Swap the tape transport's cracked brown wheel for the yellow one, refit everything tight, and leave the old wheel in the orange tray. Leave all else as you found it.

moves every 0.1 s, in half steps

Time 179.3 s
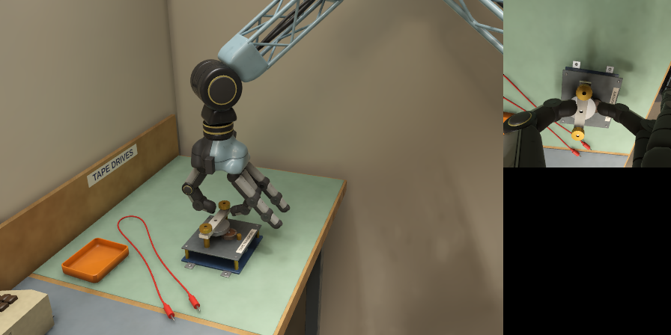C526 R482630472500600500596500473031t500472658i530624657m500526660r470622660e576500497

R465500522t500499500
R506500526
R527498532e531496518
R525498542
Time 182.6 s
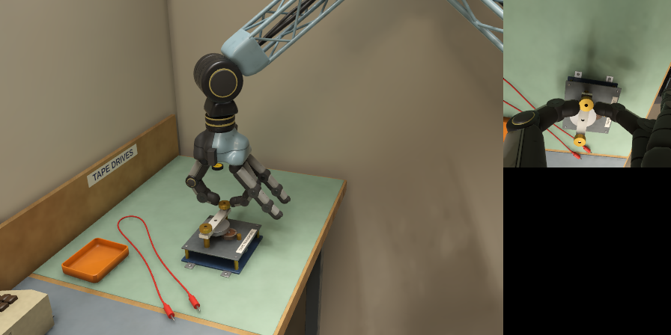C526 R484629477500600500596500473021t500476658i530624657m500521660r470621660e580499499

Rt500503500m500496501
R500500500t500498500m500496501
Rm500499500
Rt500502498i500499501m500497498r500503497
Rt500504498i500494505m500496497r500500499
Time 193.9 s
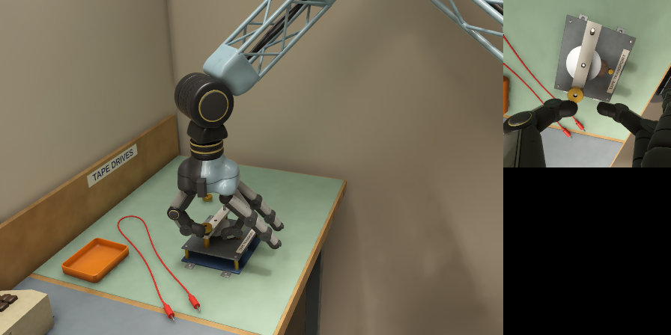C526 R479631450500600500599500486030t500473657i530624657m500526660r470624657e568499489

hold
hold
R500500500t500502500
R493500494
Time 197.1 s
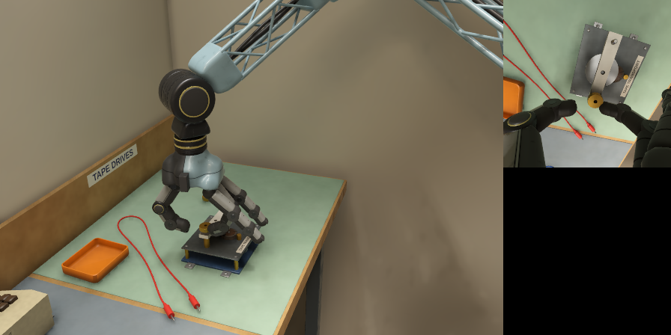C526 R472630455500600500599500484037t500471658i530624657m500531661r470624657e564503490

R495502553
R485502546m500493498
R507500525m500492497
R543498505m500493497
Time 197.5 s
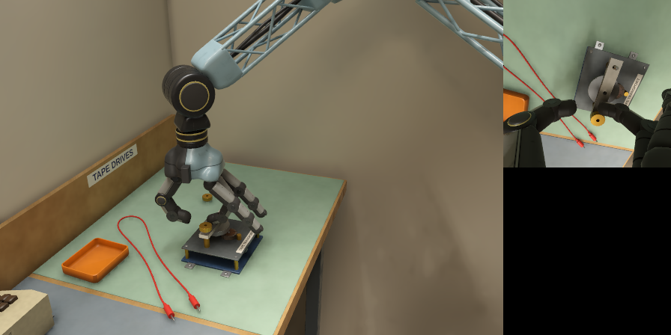C526 R473631463500600500599500485032t500471658i530624657m500526660r470624657e567504493

R565498492m500499499
R562498489m500501501
R523500481
R487500471
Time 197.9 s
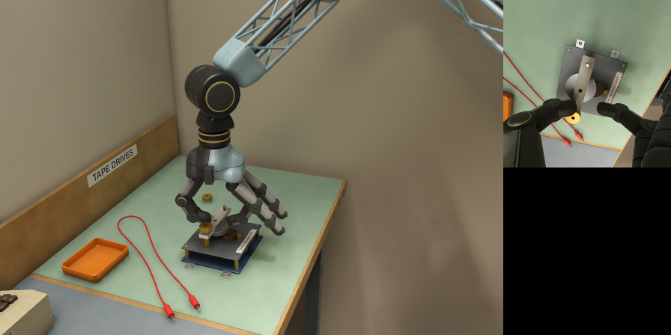C526 R481630461499600500599501485031t500471658i530624657m500526660r470624657e573498493

R472500461e472514487
R484500448
R507502440
R519502448t500504499
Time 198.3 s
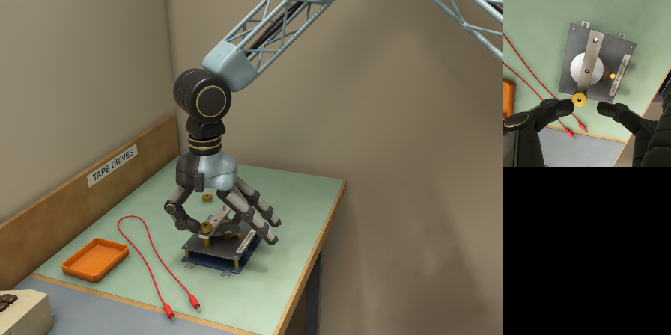C526 R479630451499600500599501485036t500467659i530624657m500526660r470624657e569499490

R498504473t500506499
R467500498t500505499
R462500508t500501500
R482500505
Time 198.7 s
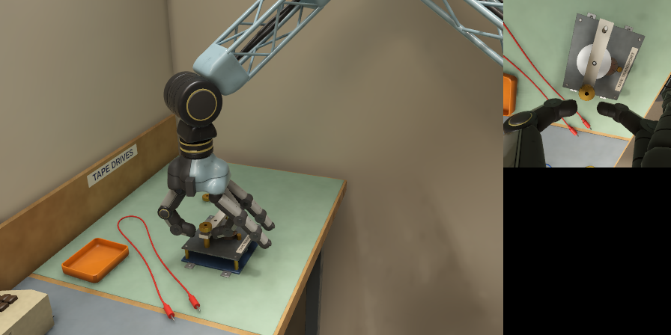C526 R474630450500600500599500485031t500472658i530624657m500526660r470624657e565500488

hold
R500500500
hold
R485500501
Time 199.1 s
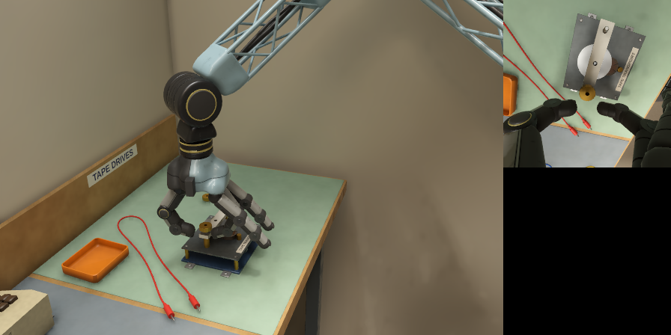C526 R474630450500600500599500485031t500472658i530624657m500526660r470624657e565500488

R460500507
R461502517
R495502526
R521498533
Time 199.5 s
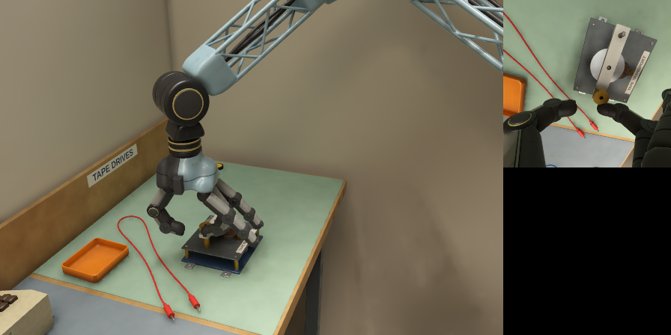C526 R470631452500600499599500485032t500472658i530624657m500527661r470624657e563503488

R523498543
R505500552e519506523
R486500552m500494498e509518522
R493500537m500492497e508512516
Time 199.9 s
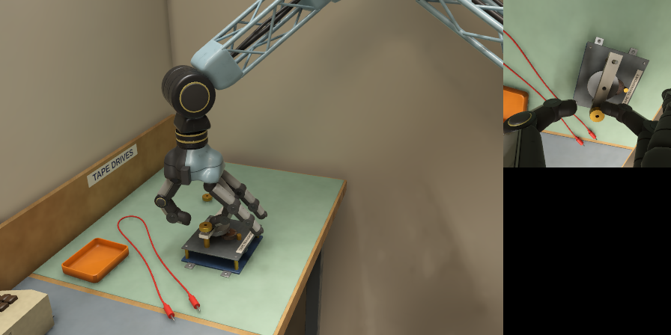C526 R471630462500600500599500485036t500472658i530624657m500530661r470624657e566503492

R525500514m500491497e521490511
R558498495m500496499e535472508
R569496491m500500501
R544500487m500502501
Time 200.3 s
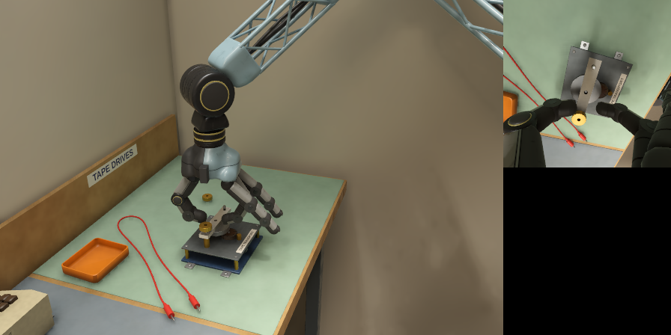C526 R481630462499600500599501485030t500472658i530624657m500525660r470624657e572500494

R502500476
R476500464
R476500454
R497500441
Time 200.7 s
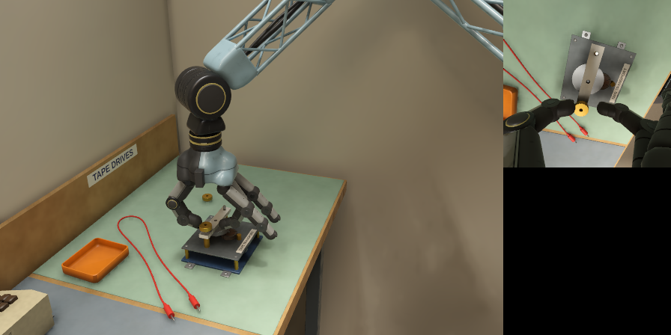C526 R478630456499600500599501484035t500468659i530624657m500526660r470624657e570499491

R517502444
R512502463t500504499
R481502488t500505499
R445500506t500503499
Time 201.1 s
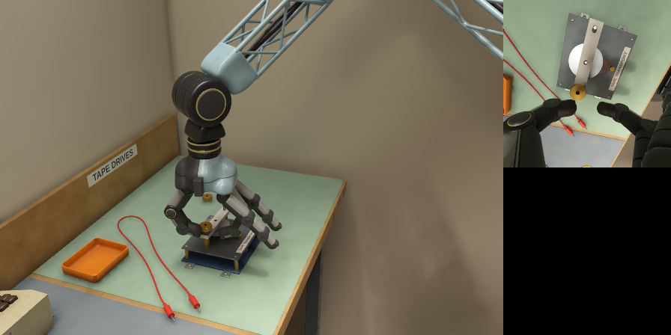C526 R477630450500600500599500485032t500472658i530624657m500526660r470624657e567498488

R431502511t500501500
R455500517t500499500e478530504
R495500526e505510513
R522498535e524496519
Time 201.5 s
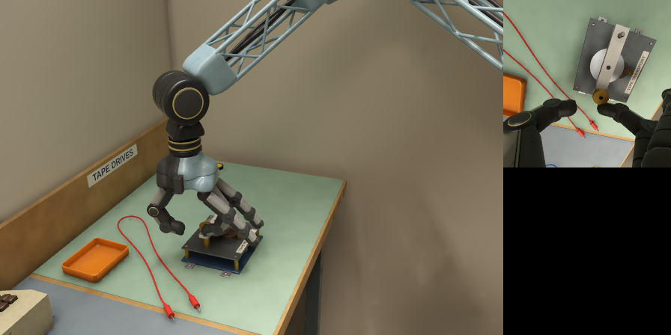C526 R470630452500600499599500485033t500471658i530624657m500527661r470624657e563504489

R523498543e526492518
R504500550e518504519
R484502549m500494498e505514518
R493502533m500493498e507508512
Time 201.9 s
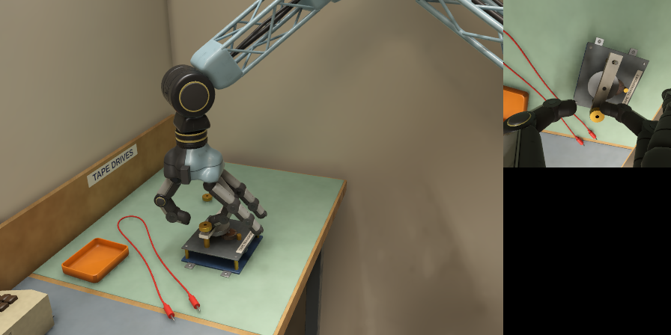C526 R471630462500600500599500485035t500471658i530624657m500529661r470624657e566504492

R526500512m500493497e521490509
R559498497m500498499
R568496493
R544500487m500502501
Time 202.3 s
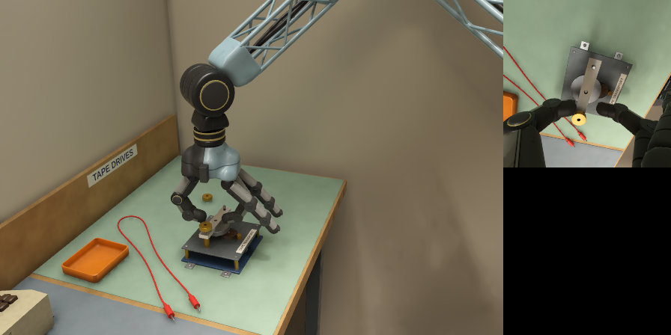C526 R481630462499600500599501485031t500471658i530624657m500525659r470624657e572499493

R502502476
R476500464
R477500455
R498500449t500502500
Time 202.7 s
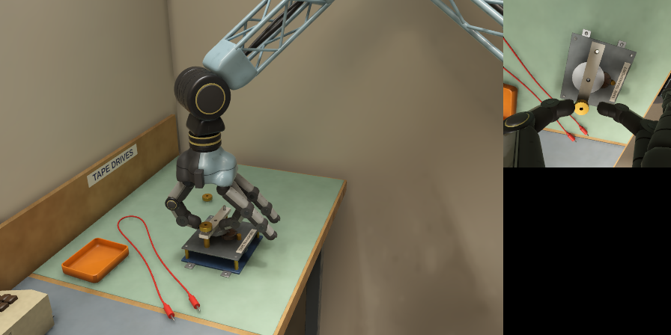C526 R478630455500600500599500484035t500468658i530624657m500527660r470624657e570499491

R519500450
R510500464t500505499
R477496490t500505499
R460494518e483524506
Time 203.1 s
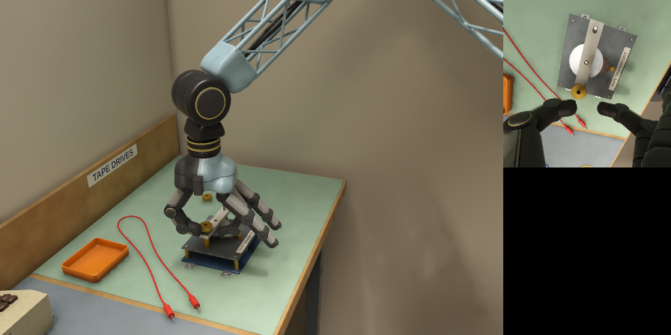C526 R476630450500600500599500485031t500472658i530624657m500527660r470624657e567498488

R479494540t500501500e503518518
R503494542t500499500e516506520
R508496527
hold
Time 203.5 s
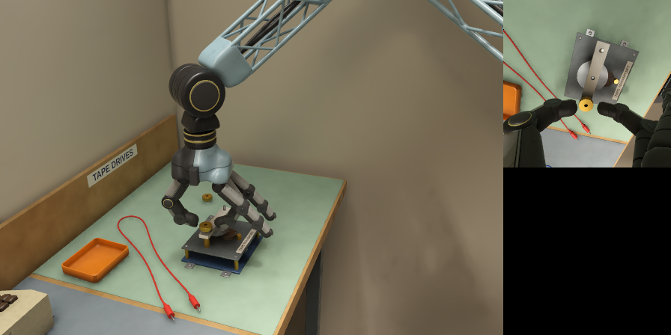C526 R476629456500600500599500485032t500472658i530624657m500527660r470624657e568500491

hold
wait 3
Rt500502500m500499500
Rt500505500m500495500
hold
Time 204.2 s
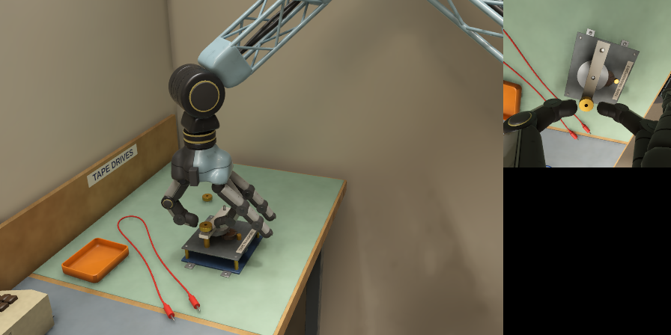C526 R476629456500600500599500485030t500473658i530624657m500526660r470624657e568500491

R500500500500498500500t500504500m500495500
Rt500503500m500495500
Rm500495500
Rt500503500m500495500
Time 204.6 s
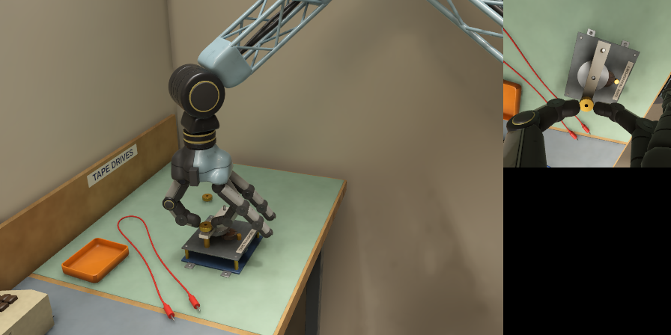C526 R476629456500600500599500486019t500477658i530624657m500519660r470624657e568500491

Rt500504500m500495500
Rt500500499m500498499
Rt500502498i500498502m500495497r500496503
Ri500497503r500493506
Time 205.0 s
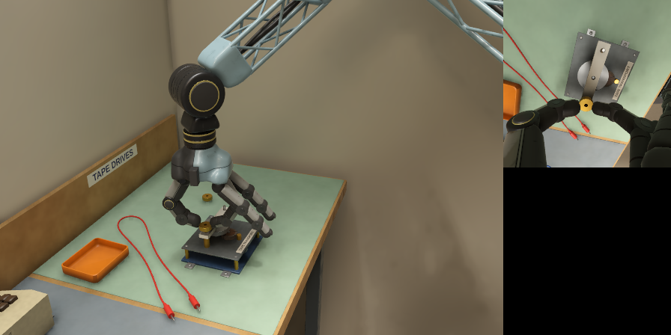C526 R476629456500600500599500486018t500477658i530624657m500518660r470622659e568500491

Rt500504498i500495504m500494498r500493506
Ri500494505m500494498r500494505
Rt500505498i500492506m500493497r500492506
Ri500493505m500492497r500492506
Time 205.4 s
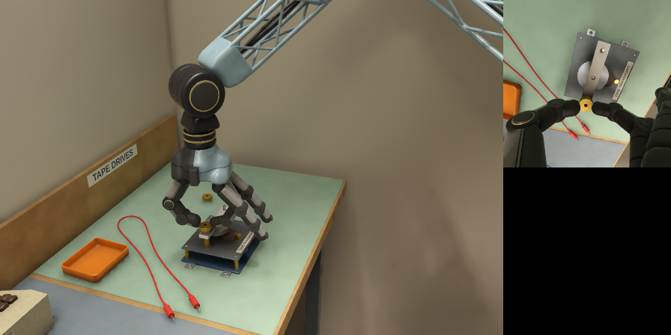C526 R476629456500600500599500486017t500477658i530616663m500518660r470614665e568500491

Rt500506497i500492505m500492496r500492505
Ri500493505m500491496r500493505
Rt500507497i500493504m500490496r500494504
Ri500494504m500489495r500493504
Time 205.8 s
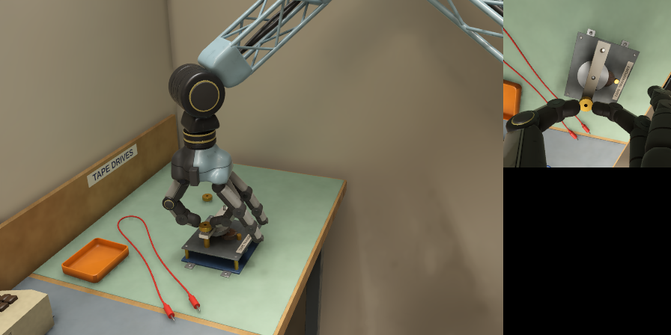C526 R476629456500600500599500486017t500477658i530608669m500518660r470606671e568500491

Ri500492504r500495503
hold
Rt500508496i500494504r500496502
R500500500
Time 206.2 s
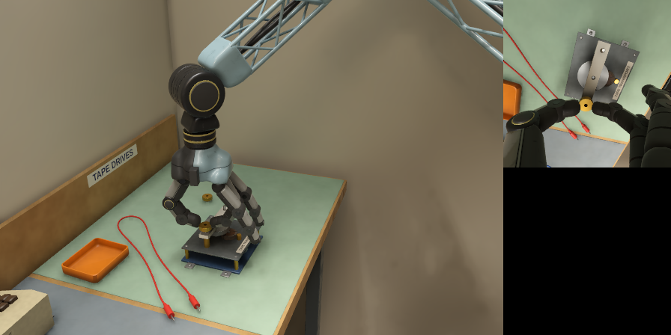C526 R476629456500600500599500486017t500477658i530601673m500518660r470601674e568500491

R500496500i500496503
R500490500i500494503r500497501
R500484500
R501480497r500497501
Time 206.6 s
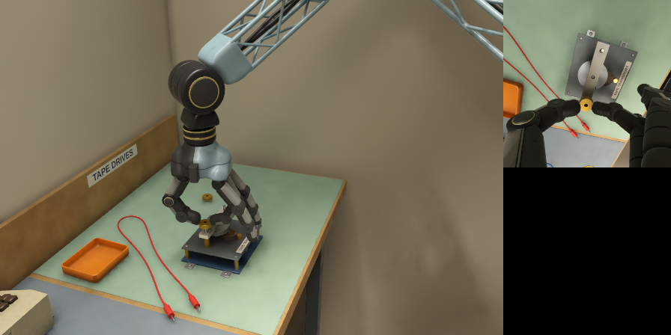C526 R476627456500600500599500486017t500477658i530596676m500518660r470597675e569499491

R506474489
R516470475501500497500
R535474446500500496500
R553488420499502492500
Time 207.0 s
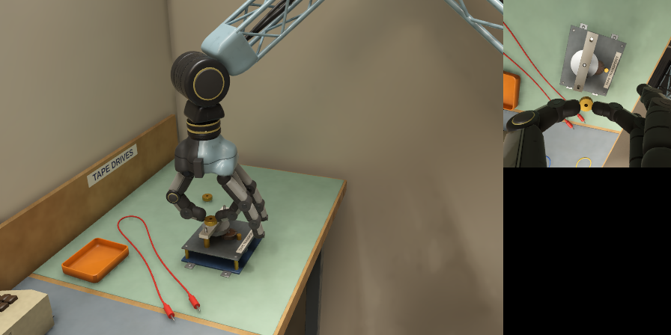C526 R480622449502600500599498486017t500477658i530595676m500518660r470596676e571494488

R564506403499502492500
R564524403498504490500e481488473
R553558420e466514483
R539588445498502494500
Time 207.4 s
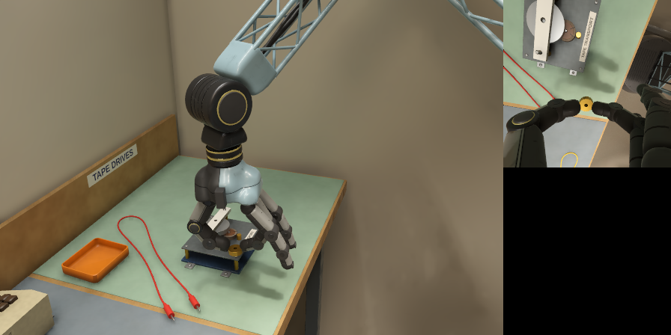C526 R492629431507600500598493483017t500477658i530595676m500518660r470596676e567491482

R522598473
R506584489
R501560497
R500540500
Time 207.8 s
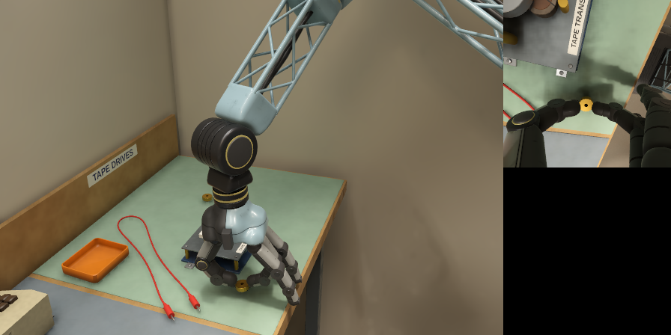C526 R494645429508600499598492483017t500477658i530595676m500518660r470596676e559500482

R500520500500500500500
hold
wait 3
Rt500504498m500494497
Rt500501500m500499500
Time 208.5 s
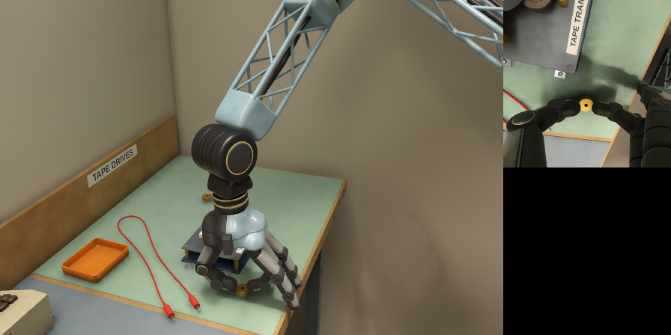C526 R494647429508600499598492483017t500477658i530595676m500518660r470596676e558501481

Rt500499500m500501500
R500498500500498500500
Rt500498500m500502500
R500496500t500498500m500502500
